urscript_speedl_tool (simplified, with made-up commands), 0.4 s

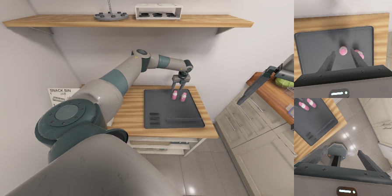R 386 265 182, 0 100 0, 71 0 -71, 128. L 264 601 662, -2 98 18, 100 1 8, 65. Base. Head 45 47. Camera 722, 0 73 68, 100 0 0

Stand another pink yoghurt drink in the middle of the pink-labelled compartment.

right: speedl(in_tool([0.001, 0.001, 0.000, 0.00, 0.00, 0.00]), a=5)
right: rq_move(0)
left: speedl(in_tool([-0.013, -0.001, 0.076, -0.02, -0.03, 0.02]), a=5)
left: rq_move(126)
set_base([0.000, 0.000, 0.000])
set_head([0.00, 0.00])
